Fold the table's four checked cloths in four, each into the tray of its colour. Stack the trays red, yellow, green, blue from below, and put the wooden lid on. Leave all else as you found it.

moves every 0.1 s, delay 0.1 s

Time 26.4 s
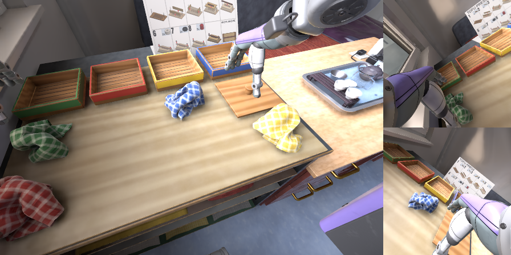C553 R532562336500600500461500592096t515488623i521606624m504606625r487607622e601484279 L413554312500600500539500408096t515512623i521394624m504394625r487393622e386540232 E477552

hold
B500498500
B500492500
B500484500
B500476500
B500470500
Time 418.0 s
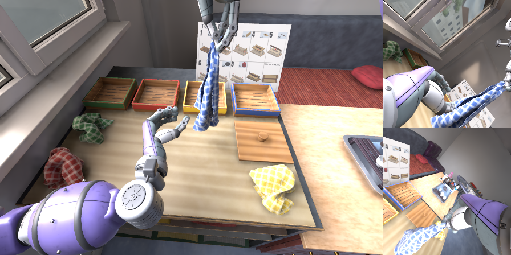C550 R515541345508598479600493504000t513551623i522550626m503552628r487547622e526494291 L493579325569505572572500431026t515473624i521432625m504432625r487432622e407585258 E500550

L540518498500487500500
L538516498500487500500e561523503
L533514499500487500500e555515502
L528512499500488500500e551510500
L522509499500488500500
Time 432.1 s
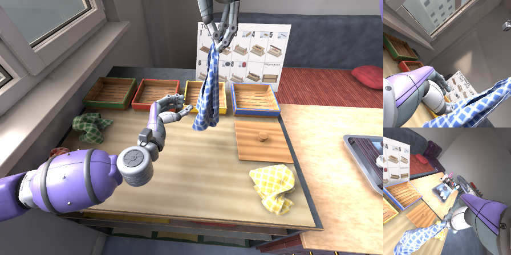C550 R515542345508598479600493504000t513551623i522550626m503552628r487547622e526494291 L496582341580506560560500420027t515475624i521432625m504432625r488432621e404576267 E500550

L502494488500483500500
L502494488500483500500
L502494488501483500500
L502495490501486500500
L502496493500490500500e520509504
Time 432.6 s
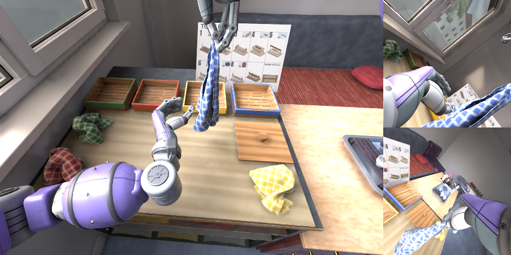C550 R515542345508598479600493504000t513551623i522550626m503552628r487547622e526494291 L496579336559505581581500441027t515475624i521432625m504432625r488432621e417586268 E500550

L501497496500494500500
R500500500
L500500500
hold
hold
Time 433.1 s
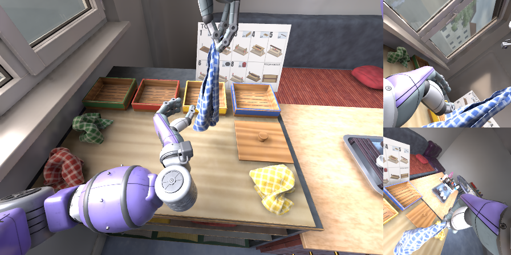C550 R515541345508598479600493504000t513551623i522550626m503552628r487547622e526494290 L496578334550505586586500449027t515475624i521432625m504432625r488432621e423588269 E500550

hold
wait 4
R497500498501497500500 L494500498500503500500t500501500i500499500m500499500r500499500
R492500495502494500500 L487500496500507500500
R486500492503489500500e507486494 L478500493500510499500
R482500490503486500500e509486494 L473500491500513499500
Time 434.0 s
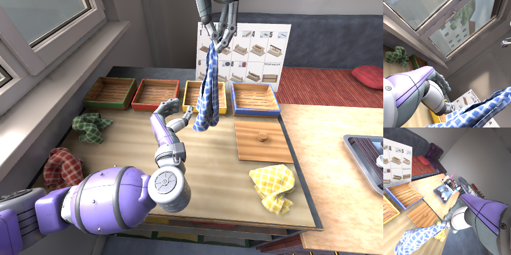C550 R514542344509598481599493508000t513551623i522550626m503552628r487547622e527491289 L494578333554505584584500446028t515475624i521431625m504431625r488431622e418586267 E500550

R481501489504484500500e511487495 L471501490500515500500
R481501488504484501500e511489496 L470501491500515500500
R481502488504484501500e510492497 L470501491500515500500
R482501488504484500500e509494498 L471500492500515500500
R481502488504484500500e509497500 L470500493500515500500
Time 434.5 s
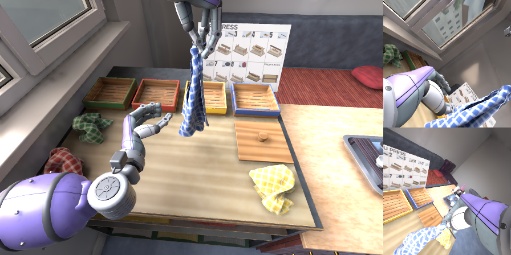C550 R505542339512599490594492534000t512551623i522549625m503552628r487547622e532486287 L480578328573505568568500427029t515475624i521431625m504431625r488431622e393571256 E500550

R480502487503484501500e508499501 L470500493500515500500
R479504487503486501500e505502502 L468501493500516502500
R479506486504487500500e501505504 L467502493499516503500
R477509484505488500500e499510507 L466502493499516503500
R476512483505489500500e497515509 L465503494499516503500
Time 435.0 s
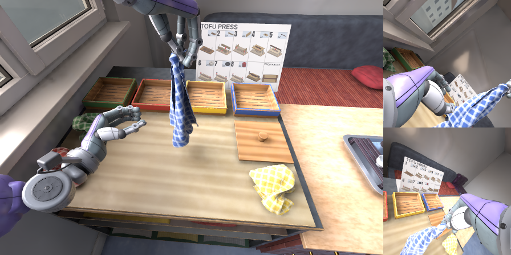C550 R494544333513599501581488557000t512551623i522549625m503552628r487547622e535485288 L465578324589507545545501411029t515475624i521431625m504431625r488431622e378549242 E500550

R479514486504489501500e497515509 L469504495498515503500
R482515488504489500500e498516509 L473504496498515503500
R490516493503491500500e501517510 L482504498498513503500
R496518497502493500500e505520511 L489505500499510503500
R503519503501495500500e509523513 L494505500499507503500
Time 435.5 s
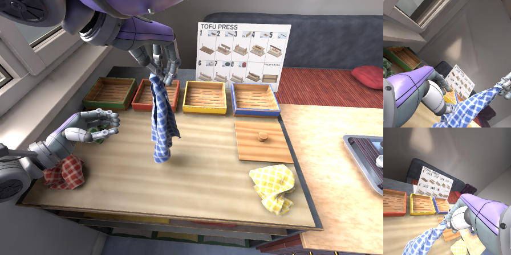C550 R484550327512599510570484570000t512551623i522548625m503552628r487547622e533493292 L451581321597512522523501403029t515475624i521431625m504431625r488431622e375538235 E500550

R508521507i496475486e511525513 L497505500499504503500
R512523511e512517509 L497505500499503503500
R515525513500499500500e512509505 L498506500500503503500
R516525514e510499501 L497504500500503503500
R517526515501499501500e510499501 L498504500500503503500
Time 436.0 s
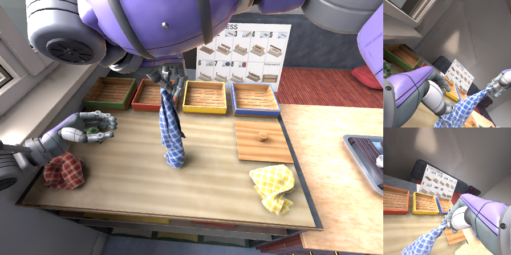C550 R488562330512599512566483574000t512551623i522548625m503552628r487547622e539503297 L448584320597519512512500401029t515475624i521431625m504431625r488431622e375538235 E500550

R517525515501499500500 L499504501499503503500
R517525514500498500500 L500505501499502503500
R515524514500497500500 L499504501500502503500
R515524514500495500500 L500503500500502503500
R515524513500494500500 L500502500500502502500
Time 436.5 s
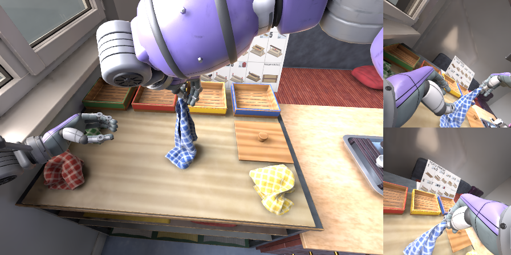C550 R497575338511598513563483575000t512551623i522548625m503552628r487547622e545506299 L447586320597524507508500400029t515475624i521431625m504431625r488431622e375538236 E500550

R516524513500493500500 L500502500500501502500
R516524514500493500500 L500502500500501502500
R516524514500493500500 L500502500500502502500
R514522513500494501500e518517503 L500502500500502502500
R514521512500494501500e522522502 L500502500500502502500
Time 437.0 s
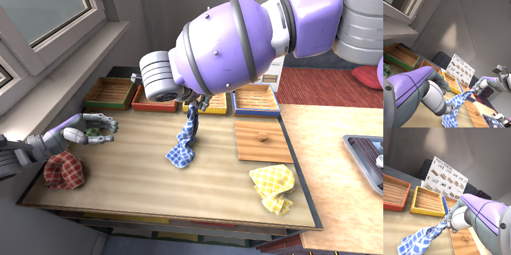C550 R505588345510598514554483582000t512551623i522548625m503552628r487547622e553513301 L447588320596528505505500400029t515475624i521431625m504431625r488431622e375539237 E500550

R513518511501492501500e520519501 L501502500500501502500
R512515511502490501500 L500501501500501502500
R512516509502487501500 L500504500
R511514509502484501500 L500502500500501501500
R511513508503482502500 L501502500500501501500
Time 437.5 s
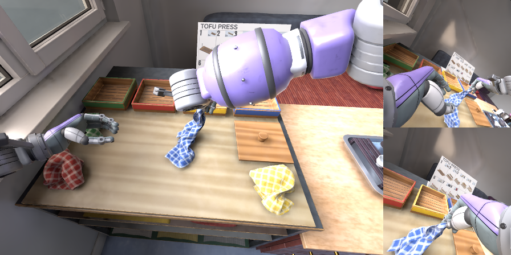C550 R511597351506598517541482589000t512551623i522548625m503553628r487547622e563520301 L447589320595531502502500400029t515475624i521431625m504431625r488431622e375539237 E500550

R511513508503482502500 L500502500500501501500
R511512508502482502500e524503493 L500502500500501501500
R509511507502482502500 L500502500500501501500
R508510507503482503500
R509510506502482503500e529516489 L500502500500501501500
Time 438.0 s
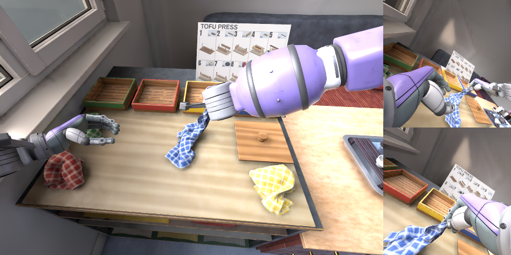C550 R516604355498598521511479597000t512551622i522547625m503553628r487547622e576523297 L447590320595532501501500400029t515475624i521431625m504431625r488431622e375539238 E500550

R509508506502483502500 L500502501
R508507506503483502500 L500502501500501501500
R505505504502485502500t509535478 L500501500
R504503502501489502500
R503501501501494501500
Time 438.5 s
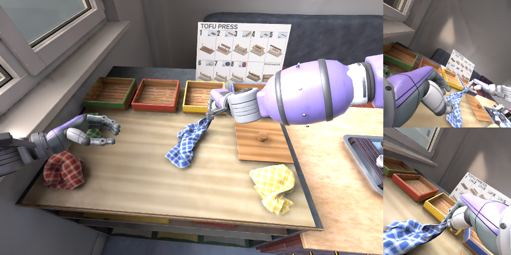C550 R520608358488597523483475595000t512552622i522547624m503553628r487547622e587528292 L447591320594534499499500400029t515475624i521431625m504431625r488431622e375539238 E500550

hold
hold
hold
L500501501
L501503504501499502500
L504506511502498504500
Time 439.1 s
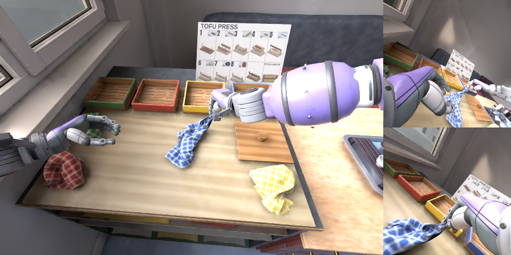C550 R521608358486596523478474594000t511552622i521547624m503553628r487547622e589529291 L447591320594534499499500400029t515475624i521431625m504431625r488431622e375540238 E500550

L508509519503496506500
L512513527504495509500
L515517533505494512500
L518520538506493516500
L522522540505493518500
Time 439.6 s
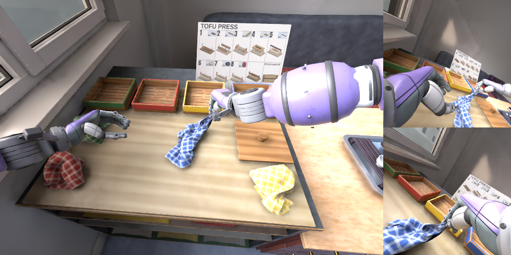C550 R521608358486596523478474594000t511552622i521547624m503553628r487547622e589529291 L451597331589546508506506400029t515475624i521431625m504431625r488431622e378546245 E500550

L526522540504493521500e520519537
R500500501 L528522538502494523500e524520538
L531522532500496526500e528520538
L533519527498498527500e532517540
L534516521497500528500e535514539
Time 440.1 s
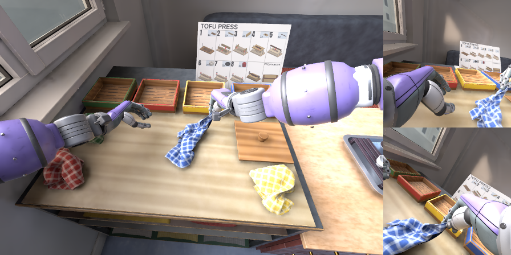C550 R521608358486596523478474594000t511552622i521547624m503553628r487547622e588529292 L464609351565574519511516402029t515475624i521431625m504431625r488431622e389556264 E500550

L534513514495501528500e537511537
L531509507494503527500e538508533
L528505500493505525500e536505529
L525502496493505523500e533502525
L521500494494505520500e530500521
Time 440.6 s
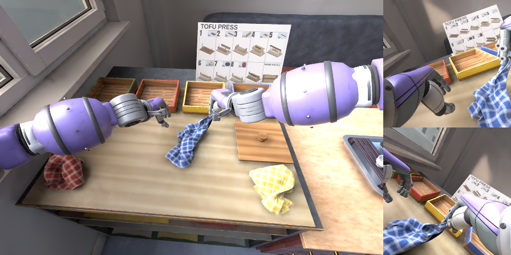C550 R521608358486596523478474594000t511552622i521547624m503553628r487547622e588529292 L479616357524597510500511401029t515475624i521431625m504431625r488431622e408561282 E500550

L518498493495505517500e526499517
L513497493495505513500e520499512
L508498495496503508500
L504498498498501504500
L501500499
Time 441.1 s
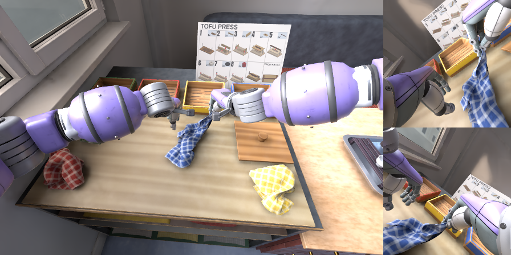C550 R521608358486596523478474594000t511552622i521547624m503553628r487547622e588529292 L486616354498600501491500400029t515475624i521431625m504431625r488431622e420561290 E500550

hold
hold
hold
L502505501t500499500
L505511501
L506515501
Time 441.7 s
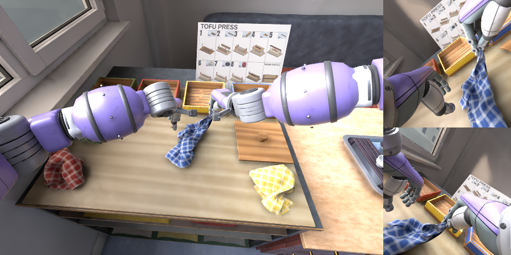C550 R521608358486596523478474594000t511552622i521547624m503553628r487547622e588529292 L486616353497600500491500400029t515475624i521431625m504431625r488431622e421561290 E500550

L506514502
L505513502501500500500
L505513501
L504509501
hold
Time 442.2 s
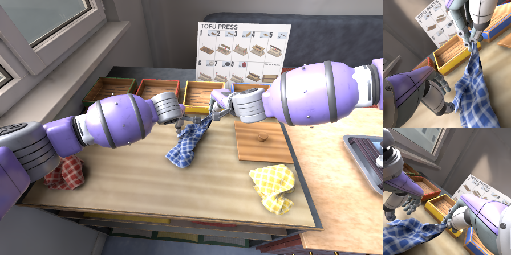C550 R521608358486596523478474594000t511552622i521547624m503553628r487547622e588529292 L490624354497600501491500400028t515475624i521431625m504431625r488431622e424565290 E500550

L500500500
hold
hold
L500502500
L500505500
L500506500
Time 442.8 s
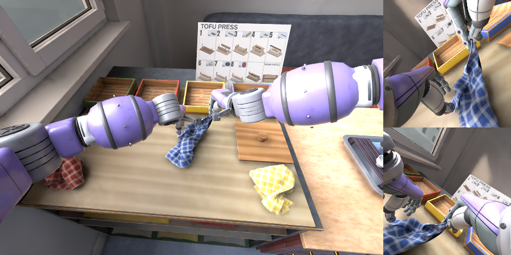C550 R521608358486596523478474594000t511552622i521547624m503553628r487547622e588529292 L490625354497600501491500400028t515475624i521431625m504431625r488431622e425565290 E500550

L500506500
L500506500
L500506500
L500506500
L500506500
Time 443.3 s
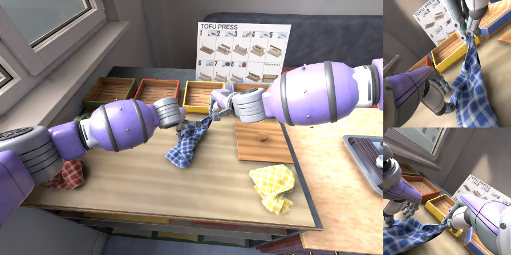C550 R521608358486596523478474594000t511552622i521547624m503553628r487547622e588529292 L490628354497600501491500400028t515475624i521431625m504431625r488431622e426567289 E500550

L500506500
L500506500
L500500500
hold
Li500501500
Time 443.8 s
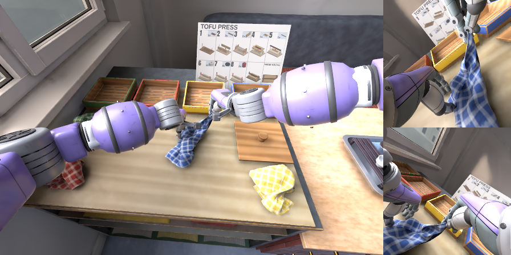C550 R521608358486596523478474594000t511552622i521547624m503553628r487547622e588529292 L490629354497600501491500400028t515474624i521431625m504431625r488431622e426568289 E500550

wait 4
L500501500
L500502500
hold
Lt500498500i500502500m500503500r500502500
Lt500495500i500505500m500505500r500505500
L500503500m500505500
Lt500494500i500506500m500506500r500505500
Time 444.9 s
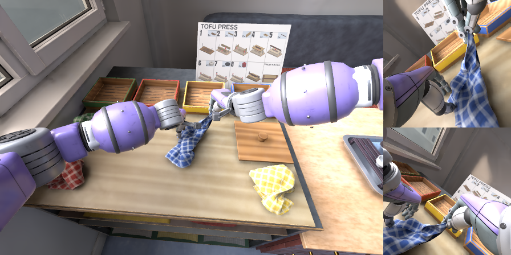C550 R521608358486596523478474594000t511552622i521547624m503553628r487547622e588529292 L490629354497600501491501400027t515475625i521432626m504432626r488431622e426568289 E500550

Lt501494500i500506500m500505500r500505500
L499502500t501493500i500505500m500506500r500505500
Lt501492499i500506500m500506500r500505500
Lt501491499i500506500m500506500r500505500
Lt500492499i500506500m500506500r500505500
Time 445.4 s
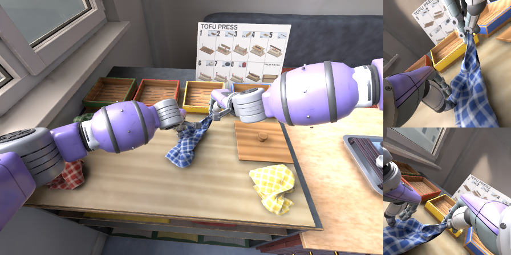C550 R521608358486596523478474594000t511552622i521547624m503553628r487547622e588529292 L490629354497600500491500400012t515469625i521442626m504442626r488440622e426568289 E500550

Li500507500m500506500r500505500
Lt500495500i500507499m500506500r500505500
L500503499t500495500i500507498m500506499r500505500
Lt500494500m500505499r500505500
Li499503499m500502499r500505500
